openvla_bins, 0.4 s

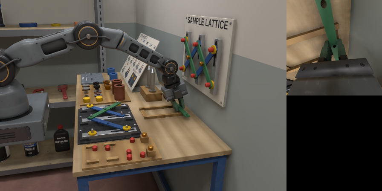R 155 46 1082, 30 87 39, 92 -37 11, 20. Base. Camera 440, 0 -94 -34

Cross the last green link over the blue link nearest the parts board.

84 102 97 128 136 132 0 128 128 128
